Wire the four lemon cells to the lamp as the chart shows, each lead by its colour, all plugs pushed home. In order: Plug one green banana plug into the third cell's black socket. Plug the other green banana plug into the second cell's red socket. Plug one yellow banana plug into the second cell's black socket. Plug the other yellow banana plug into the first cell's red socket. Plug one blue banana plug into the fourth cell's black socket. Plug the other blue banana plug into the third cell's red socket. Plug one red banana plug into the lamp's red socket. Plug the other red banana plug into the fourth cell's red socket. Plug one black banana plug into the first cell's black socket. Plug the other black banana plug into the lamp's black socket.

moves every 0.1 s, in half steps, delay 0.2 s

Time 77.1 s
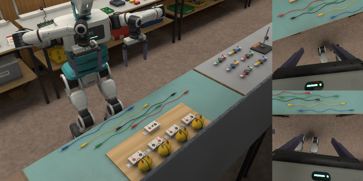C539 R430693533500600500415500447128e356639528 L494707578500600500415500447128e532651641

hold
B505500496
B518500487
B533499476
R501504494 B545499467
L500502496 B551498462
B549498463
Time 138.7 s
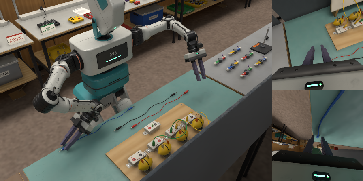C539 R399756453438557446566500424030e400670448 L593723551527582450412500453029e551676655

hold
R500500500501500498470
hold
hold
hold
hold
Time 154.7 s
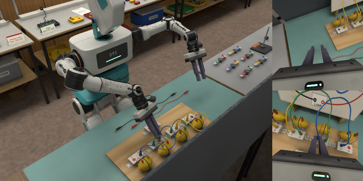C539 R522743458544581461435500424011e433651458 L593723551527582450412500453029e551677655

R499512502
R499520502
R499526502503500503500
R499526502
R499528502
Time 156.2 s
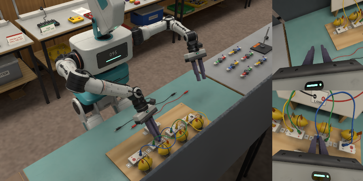C539 R523747458544581461434500425011e434653458 L593723551527583450412500453029e551676655

R499494502500500500511
hold
hold
hold
hold
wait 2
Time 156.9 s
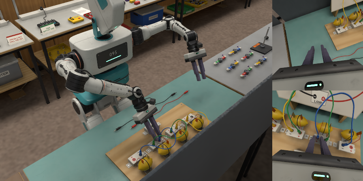C539 R522746458544581461434500425022e434652458 L593723551527582450412500453029e551676655

hold
R491482508 L486504509510510506500
R480462517 L474508517521520510500
R468442528 L474506517529528512500
R457426534500500500508e461444508 L477508517536532513500
R441420528e441440507 L476510516540534511500
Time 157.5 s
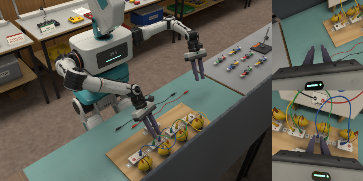C539 R518738462544581461434500424022e430647458 L589724554515590459406500465029e554675651

R423424515e416448502 L477510517540534508500
R405444484502500501500e389468494 L478510516540534506500
R395470456e366494487 L478514516541536504500
R392488441503498503500e356520489 L480516514543536500500
R392494435e348552492 L483518514541534496500
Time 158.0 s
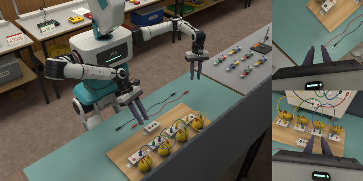C539 R496721461545581462435500424030e403637457 L583727559500600494400499499029e565669635

R393498434500498503500e347586500 L483518514541534493500e521480433
R394502430e354598516 L484520512539534492500
R394506427500500503500e366600535 L486520509539534489500
R396506428e384590551 L488524511539534486500
R395508425500500503500 L489524509537534485500e506484429
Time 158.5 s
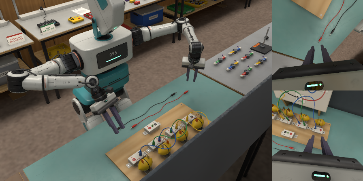C539 R469720444545581463436500423030e362659460 L579732562509596528404500529029e570665616

R400508426 L491526508537534482500e502476422
R406508432500500503500 L493524505534536479500e497478418
R415508437 L495526503532536478500
R433506449 L496528505531534474500
R451506465 L497530503528532474500
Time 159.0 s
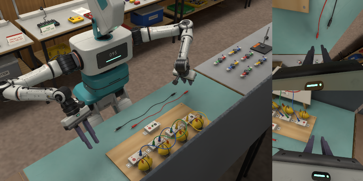C539 R440722423544582464437500422030e341678476 L576740564542574553422500562029e571661594

R476502482 L499534502520522483500
R492500493 L499536502509512492500
R500500500 L499526502503506497500
L500514500
R500500500 L500504500500500500500
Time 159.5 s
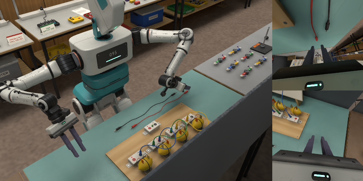C539 R433723418544582464437500422030e339681479 L576748565561558554434500575029e569668581

L500502500
hold
hold
hold
L500510500
L500520500
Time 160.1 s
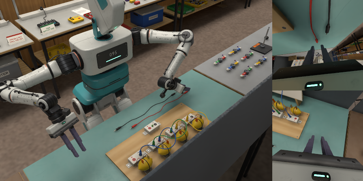C539 R433723419544583464437500423030e339681479 L576749565562558554435500576029e569668580

L500526500
L498526499
L498522499
L500514500
L500508500
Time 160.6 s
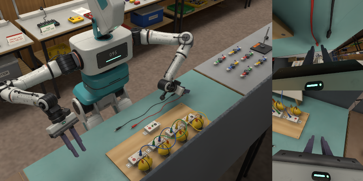C539 R433723419544582464437500423030e339681479 L575755564562557554434500575029e569672578

hold
hold
L500498500500500500470
hold
hold
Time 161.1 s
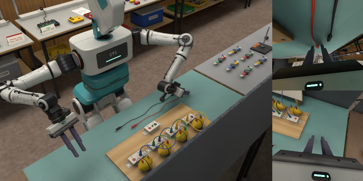C539 R433723419544582464437500423030e339681479 L575756564562558554434500576029e568673578

hold
hold
hold
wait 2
L500480500e498480499
L498456499e502468510
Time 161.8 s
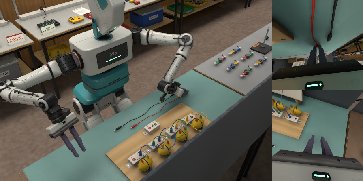C539 R433723419544582464437500423030e339681479 L575756564562558554434500576010e568673578

L494432492496492505500e503458521
L488418484489482509500e499436523
L477418469483472517500e493428518
L464426456476464522500e488430514
L456442444470460522500e489448509
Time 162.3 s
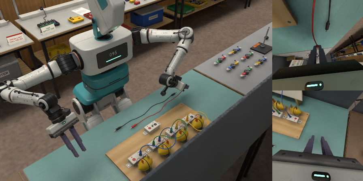C539 R433723419544582464437500423030e339681479 L573740562554564555428501569010e568658583

L453454435469460521500e492468506
L448464431467462519500
L447472430466462515500
L447480427463460513500
L447484427462460510500
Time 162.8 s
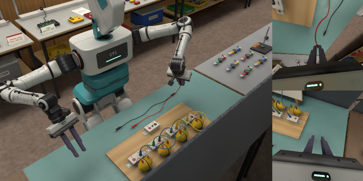C539 R433723419544583464437500423030e339681479 L560726545519587546408500538010e566650585

L445488426464460508500e499492507
L445492426464462505500e499494504
L445494426462462501500e502502504
L445496426460460500500
L446498424460460497500
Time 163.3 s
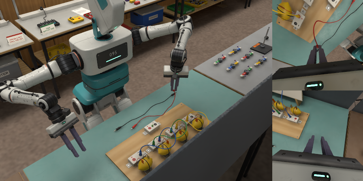C539 R433723419544582464437500423030e339681479 L543722522500599512400501497010e566649585

L445500423461462493500
L444500425462462488500
L445502426464460487500e474474454
L445508426465460485500e463470436
L445514426465462483500e449474416
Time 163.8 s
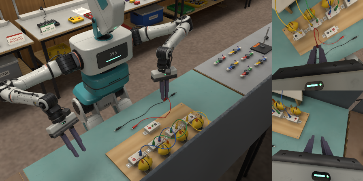C539 R433723419543583464437499423030e339681479 L530721503509598481407501463010e562645578

L445522426467462480500e432482396
L447534430470464479500e412496384
L455552445478472483500
L468566464486484488500
L482558484494494495500
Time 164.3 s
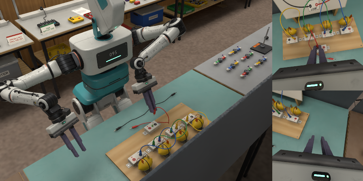C539 R433723419543583464437499423030e339681479 L514728483536585461426500432010e543643550

L494542498
L499524502
L500512500
hold
L502502501
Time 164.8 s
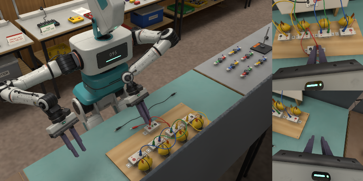C539 R433723419544582464437500423030e339681479 L511740480541582460430500429010e539649543

hold
hold
hold
hold
hold
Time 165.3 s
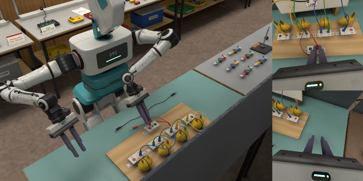C539 R433723419544582464437500423030e339681479 L511740480541582460430500429010e539649543

hold
hold
L499504502498498499500
L499508502497498497500
L499508502
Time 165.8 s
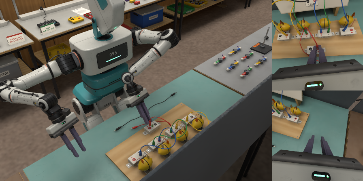C539 R433723419544582464437500423030e339681479 L511740480541582460430500429010e538649543

L500508500
L500510500
L500510500
L500506500
hold
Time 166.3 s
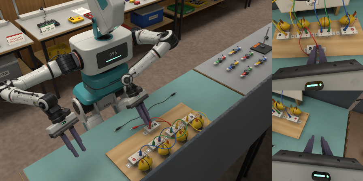C539 R433723419544582464437500423030e339681479 L511743480542581459430500428010e538651542

hold
L500510500
L500520500502500501500
L499526502e498508496
L499524502
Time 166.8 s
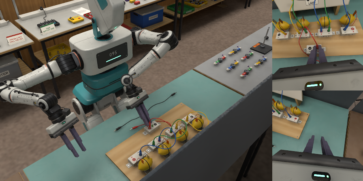C539 R433723419544582464437499423030e339681479 L511744480542581459430500428010e538652541

L499526502503500503500
L499528502
hold
hold
L499514502
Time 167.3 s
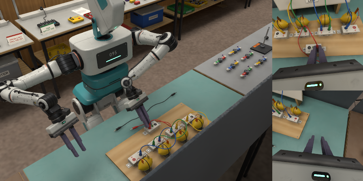C539 R433723419544582464437499423030e339681479 L511747480543580458431500428010e537653540

L499506502503502503500
L500500500
L500494500
hold
hold
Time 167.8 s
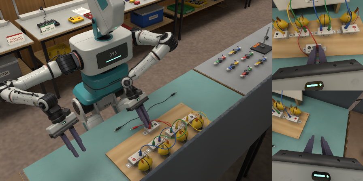C539 R433723419544583464437500423030e339681479 L511747480542581459430500429010e538653541

L500494500498500499512
hold
hold
hold
hold
hold
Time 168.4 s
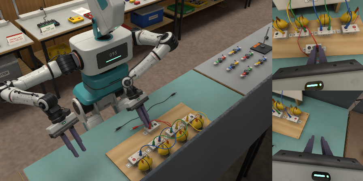C539 R433723419544582464437500423030e339681479 L511746480542581459430500429022e538653541

hold
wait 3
L499500502
hold
L499500502
hold
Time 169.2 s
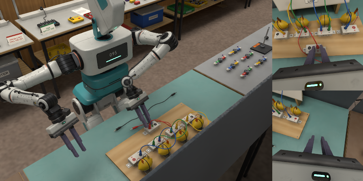C539 R433723419544582464437500423030e339681479 L511746480542581459430500429022e538652541

hold
R514502515502498501487 L492486509
R529502533505494504500 L484466518
R545504552509484514500 L487450534503500503500e506458521
R556506567514472523500 L498440548506500505508
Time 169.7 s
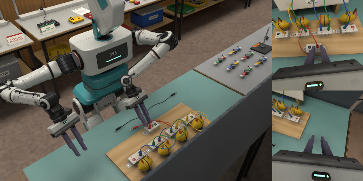C539 R437723424543584468440500420028e340679477 L508741483542581459430500429022e537650542

R564508576518466529500 L530448563511504512500
R565508578519462533500e594410431 L563462573515508516500
R568508577517460536500e614408435 L583472575517510514500
R565508575511462536500e629420445 L589480575514510512500
R564514579510460538500e643434457 L590484573509510508500
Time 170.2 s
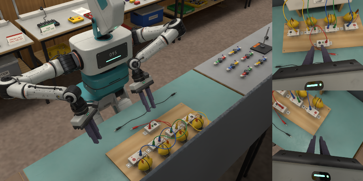C539 R455726444521598493470499404017e363658460 L522729502529589466425499433030e554641565

R565514578507460538500e655446471 L593486570507510504500
R566514576504460538500e665458487 L594490568503510500500
R565516575503462537500e669472504 L595490567500510497500
R565522575498462538500e672488522 L595492567498510496500
R565526575494460537500e672502540 L595492567494508495500
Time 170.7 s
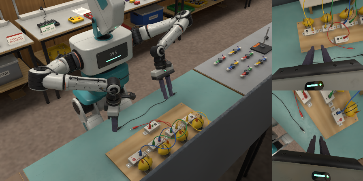C539 R473730466484599499508500400017e407644454 L548725521524591466419499442030e567648605

R562530575493460536500e664516558 L597494565492508493500
R560536571490462533500 L598494564491510492500
R554552563488466529500 L598494564489510491500
R545560552490472523500 L595496564489510491500
R526556531494484513500 L591496560491508492500
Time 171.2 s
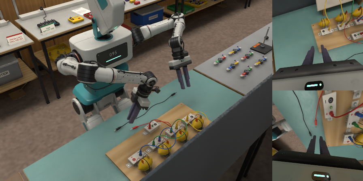C539 R488739483458589482540500408017e452651471 L572724538525586456414499449030e561669642

R509546511497494503500 L582498552494504495500
R503530500 L565498541
R501514498e503500503 L546498529500500497500
L524498515
hold
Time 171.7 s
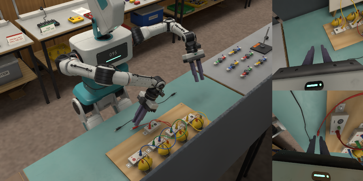C539 R492750487454585476546500411017e461659477 L592723551526583450412499453030e551680655

R500500500 L500500500
L500500500
hold
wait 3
R500510500
R500520500500498500500
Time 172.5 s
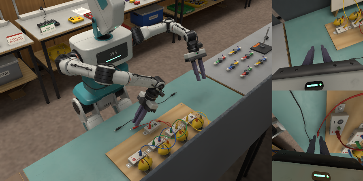C539 R492750488454586476546500411017e461659477 L593723551527583450412500453030e551680655

R500526500
R498526499498498499500
R500520500
R500514500
R500508500
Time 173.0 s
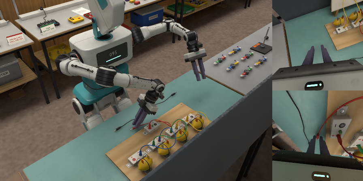C539 R492755487455586475548500412017e462662477 L593723551527583450412500453030e551680655

hold
hold
R500500500500500500483
hold
hold
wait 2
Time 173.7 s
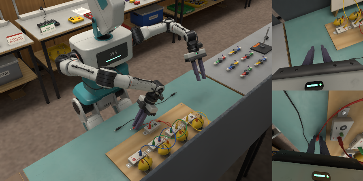C539 R492757487455586475548500412011e462663477 L593723551527583450412500453030e551680655

hold
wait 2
R500478500
R500452500501502498500
R501428498505508491500e469446481
R501410493510516482500e445432466 Le500508500
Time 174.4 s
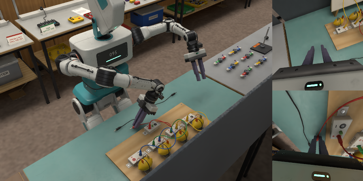C539 R492752487455586476547499412011e460660476 L593723551527583450412500453030e551680655

R501406487513526469500e415432448
R500410482514534462500e395440441
R499416470514536459500e386452446
R502420462513534458500e381462455
R501428450508534457500
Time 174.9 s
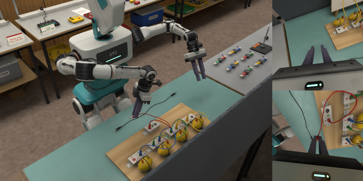C539 R492725482484599496520499402011e436643463 L593723551527583450412500453030e551681655

R500434439504534456500
R500448426501534456500
R501460419498534456500
R500474415495534456500
R499484409493534457500e403524496
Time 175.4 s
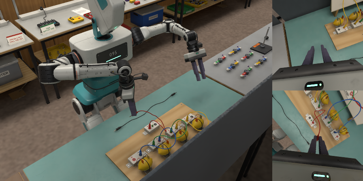C539 R492710462527596496487500401011e403641455 L593723551527583450412500453030e551681655

R499496406489536458500
R498508408486536458500
R497528415481534457500
R497544424479534460500
R498554445479530466500
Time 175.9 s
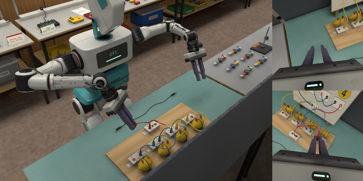C539 R492711440555579473457500410011e380651454 L593723551527583450412500453030e551681655

R499560465481526470500
R498566475481524473500e503578487
R497580482483522477500
R498582490488516484500
R500562497
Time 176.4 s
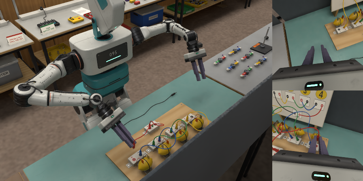C539 R491732429564554445435500424011e377670451 L593723551527583450412500453030e551681655

R500538500
R500520500
R500510500
hold
hold
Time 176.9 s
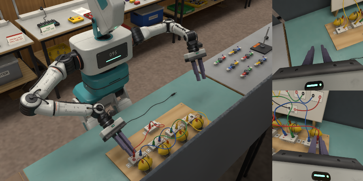C539 R491740429564552443434500425011e380677451 L593723551527583450412500453030e551681655

hold
R500500500498500499500
hold
hold
R500502500500500497500
R499506502498500496500
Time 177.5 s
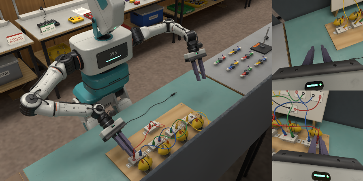C539 R491740429564551443434500425011e380677451 L593723551527583450412500453030e551681655

R499508502498500496500
R500506500
R500508500
R500510500
hold
